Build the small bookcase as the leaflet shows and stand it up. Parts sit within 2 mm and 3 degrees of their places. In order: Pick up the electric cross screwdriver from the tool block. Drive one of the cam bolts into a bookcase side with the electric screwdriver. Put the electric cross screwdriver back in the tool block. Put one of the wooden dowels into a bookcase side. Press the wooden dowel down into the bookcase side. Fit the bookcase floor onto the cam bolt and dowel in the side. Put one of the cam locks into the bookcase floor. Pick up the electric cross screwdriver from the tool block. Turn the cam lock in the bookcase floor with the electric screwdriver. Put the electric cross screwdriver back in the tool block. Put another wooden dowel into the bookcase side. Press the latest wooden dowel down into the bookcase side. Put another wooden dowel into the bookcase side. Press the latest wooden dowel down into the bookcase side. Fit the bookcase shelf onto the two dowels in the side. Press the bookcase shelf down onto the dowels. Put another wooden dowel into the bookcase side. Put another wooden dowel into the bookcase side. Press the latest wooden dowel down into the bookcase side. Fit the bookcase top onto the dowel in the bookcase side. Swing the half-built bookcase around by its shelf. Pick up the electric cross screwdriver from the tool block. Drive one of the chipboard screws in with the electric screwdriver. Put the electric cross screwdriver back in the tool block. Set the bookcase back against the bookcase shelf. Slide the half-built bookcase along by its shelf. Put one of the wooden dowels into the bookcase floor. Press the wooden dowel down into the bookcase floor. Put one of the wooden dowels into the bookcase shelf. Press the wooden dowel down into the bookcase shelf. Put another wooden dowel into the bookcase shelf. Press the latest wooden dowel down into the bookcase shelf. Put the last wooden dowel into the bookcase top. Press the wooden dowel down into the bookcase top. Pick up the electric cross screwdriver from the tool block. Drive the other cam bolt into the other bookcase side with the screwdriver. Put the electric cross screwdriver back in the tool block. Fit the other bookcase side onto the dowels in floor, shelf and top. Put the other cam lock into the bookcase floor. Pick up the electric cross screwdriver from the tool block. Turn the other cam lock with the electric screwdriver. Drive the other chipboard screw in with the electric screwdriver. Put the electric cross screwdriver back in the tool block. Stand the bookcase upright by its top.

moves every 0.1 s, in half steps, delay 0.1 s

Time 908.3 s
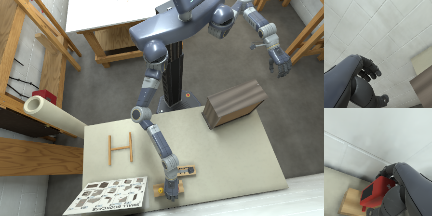C566 R502758240507600497493497400066t514507624i522586626m505589626r488587622l472599605e457712334 L648706387526587458478548585044t515483625i521425625m504424625r487424622l472423609e621687508

R464412505r500499500l500497501 L478486489497506496500t501487498i500508499m500504499
R435430509m500498500l500496502 Lt500496500i500502500m500502500
R411454510l500497501e448486521 L498498502t500502500i500498500m500501500
R399470512l500497501e445490528 Lm500499500
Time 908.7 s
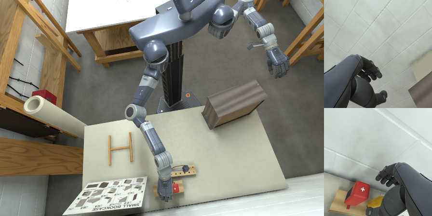C566 R490743241507600497493497400063t514508624i521586626m504586626r488586622l473593608e448707336 L646705385527586456481549585035t515477624i521429625m504426625r487425622l472423609e622687507

R392478510l500496501e450494531 Li500497500
R394478510l500495501e456496530
R397478512e459494528
R401480511500502500500e465492525
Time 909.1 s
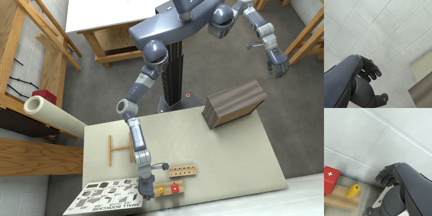C566 R467738243507600497493498400063t514508624i521586626m504585626r488586622l473588609e438705343 L645705385527586456481549585040t515481624i521426625m504426625r487425622l472423609e622687507

R414482509
R434486507
R464492505
R488496504
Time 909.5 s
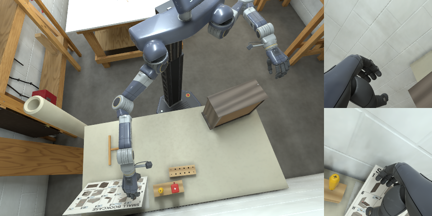C566 R453736245507600497492498400063t514508624i521586626m504585626r488586622l472587609e433704346 L645705385527586456481549585040t515481624i521426625m504426625r487425622l472423609e622687507

hold
hold
hold
hold
L501500504
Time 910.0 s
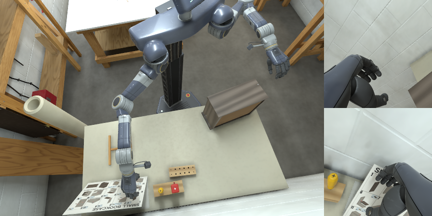C566 R453736245507600497492498400063t514508624i521586626m504585626r488586622l472587609e433704347 L645705385527586456481549585040t515481624i521426625m504426625r487425622l472423609e622687507

R500498502
hold
hold
B497502498
B488506492
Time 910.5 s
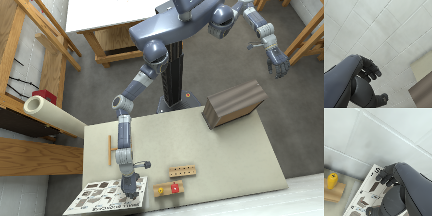C566 R453736245507600497492498400063t514508624i521586626m504585626r488586622l472587609e433704347 L646705385527586456481549585040t515481624i521426625m504426625r487425622l472423609e622687507

B476513483
B464520475
B455525469
B450528465
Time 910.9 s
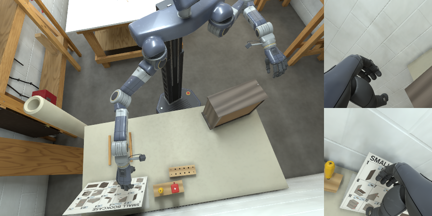C566 R440736262507600497486498401063t514508624i521586626m504585626r488586622l472587609e426704370 L641705390524586455486549586040t515481624i521426625m504426625r487425622l472423609e625687517

B448529463
B450528464
B456525468
B464521474
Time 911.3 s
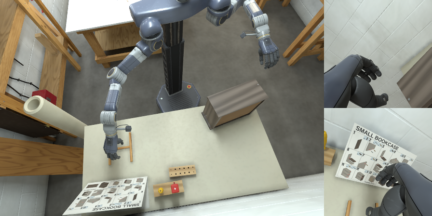C566 R421735298506600496476497403063t514508624i521586626m504585626r488586622l472587609e419704404 L635705404519586452496549587040t515481624i521426625m504426625r487425622l472423609e633687528

B474515481
B486507490
L499500494
hold
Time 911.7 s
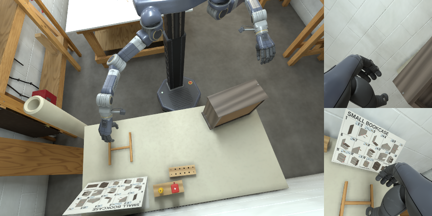C566 R414734315506600495471497404063t514508624i521586626m504585626r488586622l472587609e417704417 L633705410517586451500550587040t515481624i521426625m504426625r487425622l472423609e636687533

hold
hold
hold
hold
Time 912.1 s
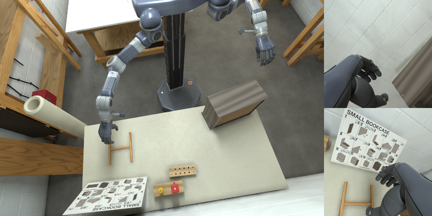C566 R414736312506600496471498404063t514508624i521586626m504585626r488586622l472587609e417704416 L632705408517586452500549587040t515481624i521426625m504426625r487425622l472423609e636687533

hold
hold
hold
hold
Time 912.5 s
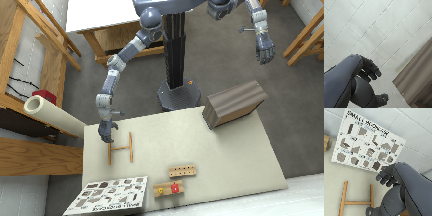C566 R414736313506600496471498404063t514508624i521586626m504585626r488586622l472587609e417704416 L633705409517586452500549587040t515481624i521426625m504426625r487425622l472423609e636687533

L493490523502500502500
L485480542506500501500e481508527
L482476559510504501500e476590501
L476480574514510500500e469642482
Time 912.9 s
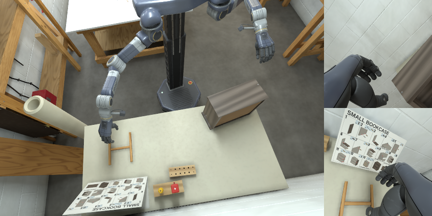C566 R414736313506600496471498404063t514508624i521586626m504585626r488586622l472587609e417704417 L631702414516587454500546589040t515481624i521426625m504426625r487425622l472423609e632695535

L474496576518516498500e468622472
L480518559517524494500e474584473
L487534538515530488500e476566475
L493544521510532485500e474560475
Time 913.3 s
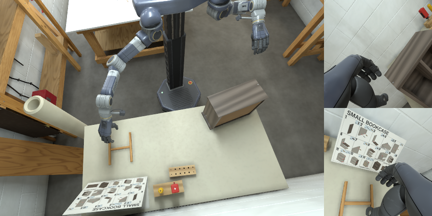C566 R414736313506600496471498404063t514508624i521586626m504585626r488586622l472587609e417704416 L626703428514592462514536592040t515481624i521426625m504426625r487425622l472423609e625716530

L495548511504532483500e470558474
L499550504500532482500e464560473
L502550500497530480500e459560467
L503552494495528478500e453560462
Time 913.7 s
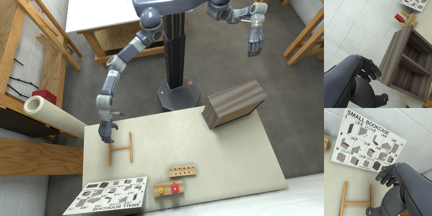C566 R414736313506600496471498404063t514508624i521586626m504585626r488586622l472587609e417704416 L625714430517590460540530586040t515481624i521426625m504426625r487425622l472423609e617730524

L505554491493528477500e446560459
L505554489491526477500e442556457
L504554487489526477500e439552452
L506554487487524476500e434550444
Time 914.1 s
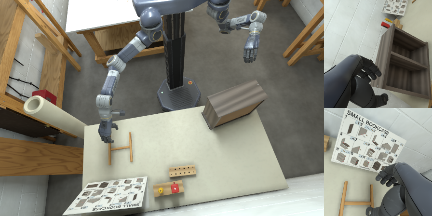C566 R414736313506600496471498404063t514508624i521586626m504585626r488586622l472587609e417704416 L626726427522584451561527574040t515481624i521426625m504426625r487425622l472423609e603743514

L508554485487524476500e432544441
L508556483487522476500e434534442
L509560479485522476500e436526446
L511562476484520474500e443518451
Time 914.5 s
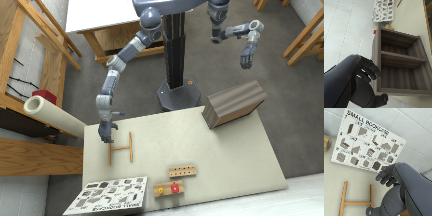C566 R414736313506600496471498404063t514508624i521586626m504585626r488586622l472587609e417704416 L628738422527574438578521559040t515481624i521426625m504426625r487425622l472423609e588751502

L514566472484518474500e452512458
L516572466482518474500e461508465
L517576461482518472500e473504475
L517576461482516472500
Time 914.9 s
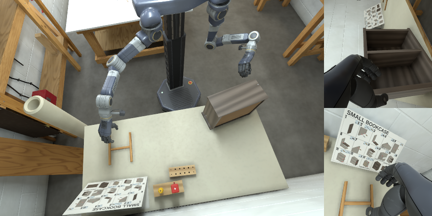C566 R414736313506600496471498404063t514508624i521586626m504585626r488586622l472587609e417704416 L630753414530559425588512545040t515481624i521426625m504426625r487425622l472423609e579753494

L518568465483514476500
L514556472485512480500
L510538481490508485500
hold
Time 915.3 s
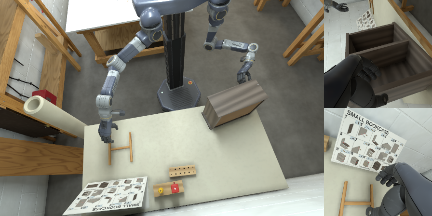C566 R414736313506600496471498404063t514508624i521586626m504585626r488586622l472587609e417704417 L633766406531545416594502535040t515481624i521426625m504426625r487425622l472423609e580753494

L502502502500500498500
hold
L500498502
hold
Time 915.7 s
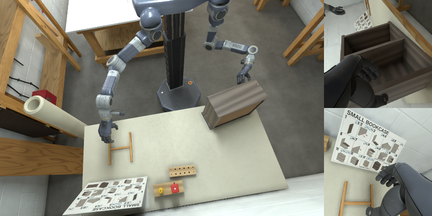C566 R414736313506600496471498404063t514508624i521586626m504585626r488586622l472587609e417704417 L634767405531544416594500535040t515481624i521426625m504426625r487425622l472423609e580753494

hold
hold
L502498502
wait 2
L508512485
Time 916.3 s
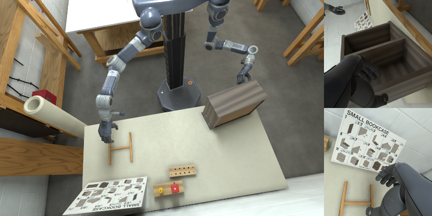C566 R414736313506600496471498404063t514508624i521586626m504585626r488586622l472587609e417704417 L634767405531544416594500535040t515481624i521426625m504426625r487425622l472423609e580753494

L514524466
L517526459
L517522461
L515520464
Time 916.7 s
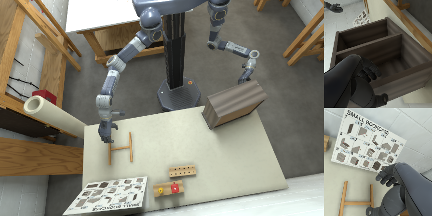C566 R414736313506600496471498404063t514508624i521586626m504585626r488586622l472587609e417704416 L637772396531544416594500535040t515481624i521426625m504426625r487425622l472423609e589752494

L514516468
L508508483
L504502497
hold
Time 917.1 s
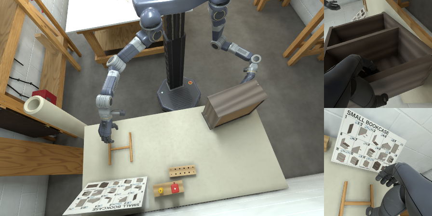C566 R414736313506600496471498404063t514508624i521586626m504585626r488586622l472587609e417704417 L639775392531544416594500535040t515481624i521426625m504426625r487425622l472423609e594751494

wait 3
L500500502
hold
L501500504
L501500504
hold
hold
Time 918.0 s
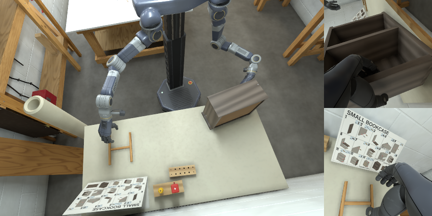C566 R414736313506600496471498404063t514508624i521586626m504585626r488586622l472587609e417704417 L639775392531544416594500535040t515481624i521426625m504426625r487425622l472423609e594751494

Lt500495500i500505500m500504500r500506500l500505500
hold
Lt500495500m500504500r500506500l500505500
Lt500496500i500505500m500504500r500506500l500505500
Lt500496500m500504500r500506500l500505500
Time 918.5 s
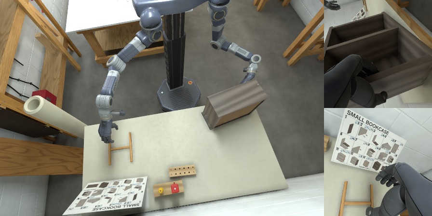C566 R414736313506600496471498404063t514508624i521586626m504585626r488586622l472587609e417704417 L639775392531544416594500535030t515475624i521431625m504430625r487433622l472429609e594751494

Lt500496500i500505500m500504500r500506500l500505500
Lt500496500i500505500m500504500r500506500l500505500
Lt500496500i500505500m500504500r500506500l500505500
Lt500496500i500505500m500504500r500506500l500505500
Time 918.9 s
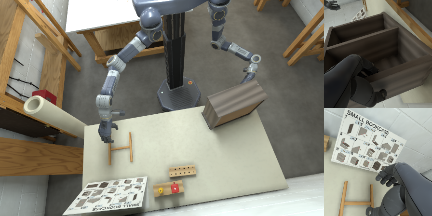C566 R414736313506600496471498404063t514508624i521586626m504585626r488586622l472587609e417704417 L639775392531544416594500535019t515471624i521438625m504436625r487440622l472436609e594751494

Lt500496500i500505500m500504500r500501499l500505500
Lt500495500i500505500m500504500l500505500
Lt500500499i500505500m500504500l500505500
Li500501500m500504501l501505500
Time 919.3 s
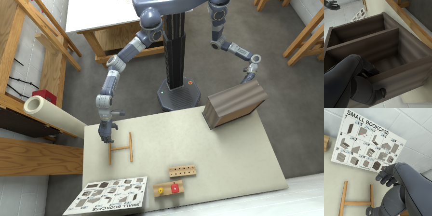C566 R414736313506600496471498404063t514508624i521586626m504585626r488586622l472587609e417704417 L639775392531544416594500535013t515469625i521442626m504441625r487441621l472442609e594751494

Lt500500499m500504500l501502500
Lt500499500i500499499m500505500l501499500
Lt500499500m500506499
Lt501488497i500506498m500503498l500501500
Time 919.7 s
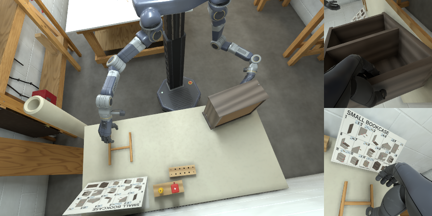C566 R414736313506600496471498404063t514508624i521586626m504585626r488586622l472587609e417704417 L639775392531544416594500535014t515472625i521442625m504445626r487441621l473443609e594751494

Lt504467487i499517494m500507496r501503499
Lt507451473i498526488m501512493r501506498l500503499
Lt508449468i498527486m501514492r501506498l501503499
Lt508449468i498528485m501516492
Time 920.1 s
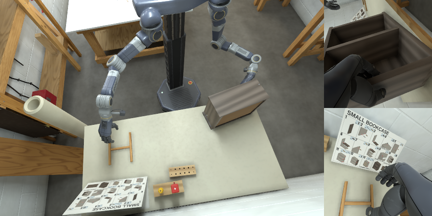C566 R414736313506600496471498404063t514508624i521586626m504585626r488586622l472587609e417704417 L640775392531544416594500535009t515468624i521445625m505445625r488444620l473444609e594751494

Li498528484m500516491
hold
Lt508449467
hold
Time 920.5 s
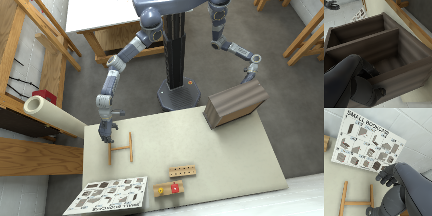C566 R414736313506600496471498404063t514508624i521586626m504585626r488586622l472587609e417704417 L640775392532544416594499535008t514469624i520446625m500445625r488445620l472445609e594751494

hold
L488482498499500496500
L479462493503500490500
L466438488504500483500i498528484m504515492l499502500e489502506
L458422487505500477500
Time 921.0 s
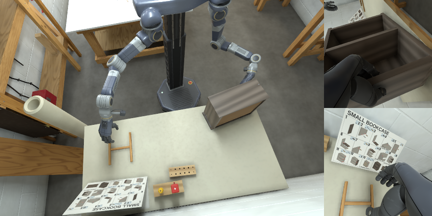C566 R415736313506600496471498404063t514508624i521586626m504585626r488586622l472587609e417704417 L638771391534545417594493535008t516469624i521446625m501445625r488445620l473445609e592751494

L448410487507500475500
L443410483507500475500
L441416480508500473500l500503499
L439422478508500473500
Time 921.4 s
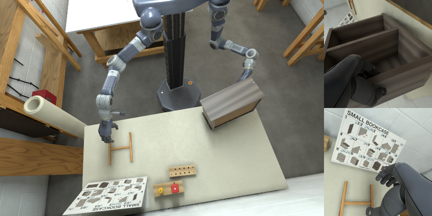C566 R414736313506600496471498404063t514508624i521586626m504585626r488586622l472587609e417704417 L628755388542543420590473533008t517468624i522445625m505445625r488444620l472445609e592751494

L434426476506500473500
L432430477506500473500
L428434475509502475500t505450468l501504499
L426438476509502475500
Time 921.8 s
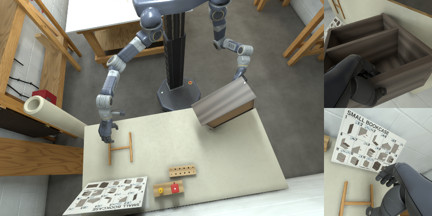C566 R414736313506600496471498404063t514508624i521586626m504585626r488586622l472587609e417704417 L614740383551539423582452530008t517468624i522445625m505445625r488444620l472446609e603748487

L424444474506500473500
L422448474506500473500
L420454472509500475500
L420458472509500475500i497529483l503505499
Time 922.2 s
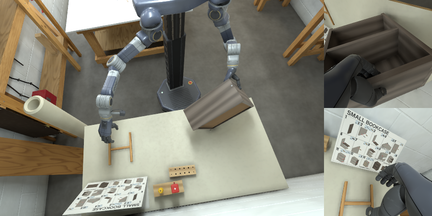C566 R414736313506600496471498404063t514508624i521586626m504585626r488586622l472587609e417704417 L598729377558533426571434526008t516468624i522445625m505445625r488444620l472446610e615738467

L418464473507500475500
L420472472507500475500
L420478472507500475500
L418482473509500475500
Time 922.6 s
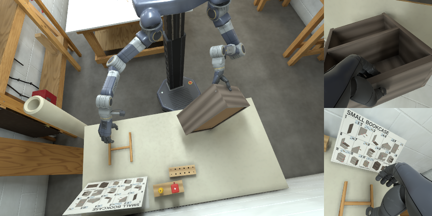C566 R414736313506600496471498404063t514508624i521586626m504585626r488586622l472587609e417704417 L580723370564526428555419521008t516468624i521445625m505445625r488444620l472445610e611726443

L416486473509500477500
L418490473509500477500
L418496475509502475500t505450468l503506497
L420500476509502475500
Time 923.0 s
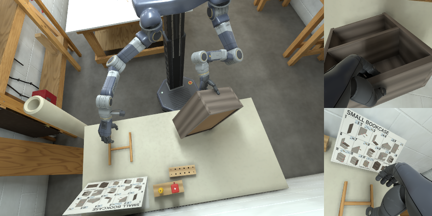C566 R414736313506600496471498404063t514508624i521586626m504585626r488586622l472587609e417704417 L562720363569518430538408514008t516468624i521445625m505445625r488444620l472445610e595715426

L429504479507500479500
L439506482506500481500
L446506485506500483500t506451469l504505498
L452506486504500485500
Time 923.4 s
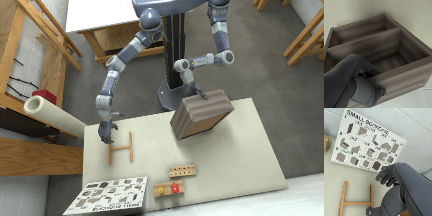C566 R414736313506600496471498404063t514508624i521586626m504585626r488586622l472587609e417704417 L546722357571510430521402507008t515468624i521445625m505445626r488444621l472445610e578708420

L458506487502500488500
L466506490502500488500
L472502490503500490500
L476500489501500492500
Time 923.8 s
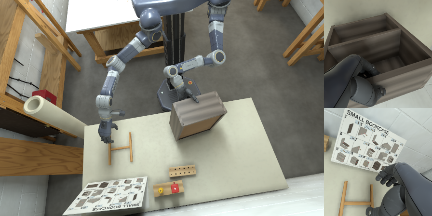C566 R414736313506600496471498404063t514508624i521586626m504585626r488586622l472587609e417704417 L536725354572505431510401503008t515468624i521445625m505444626r488443621l474444610e566705419

L481500490499500494500
L485498494499500494500
L487496496499500494500i497530483l501506498
L489496495499500496500
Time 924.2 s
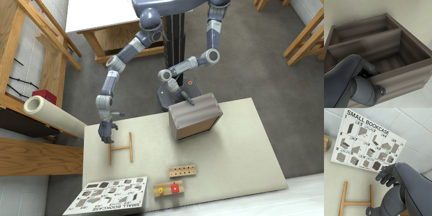C566 R414736312506600496471498404063t514508624i521586626m504585626r488586622l472587609e417704417 L530726352572502430504400500008t515467624i521445625m505444626r488443621l474443610e559703420

L487498496499498496500
L486500498499500496500
L490500499
hold
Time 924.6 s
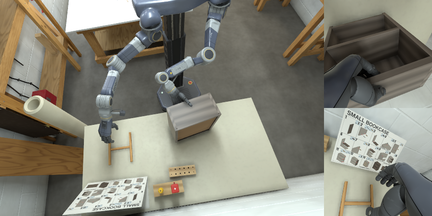C566 R414735313506600496471498404063t514508624i521586626m504585626r488586622l472587609e417704417 L528727351572500431500400499008t515467624i522445625m505444626r488443621l473444610e553701421

L500498500498500500500i497531482
hold
hold
hold
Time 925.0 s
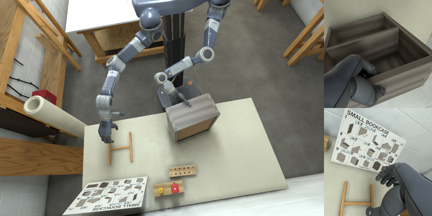C566 R414736313506600496471498404063t514508624i521586626m504585626r488586622l472587609e417704417 L527727350572500431499400500008t515468624i521445625m505444626r488443621l473444610e553701421

hold
hold
L508498503t505453473i498529484m500515493
L512502502t501477492i499514494m500507497r500502499l501502499
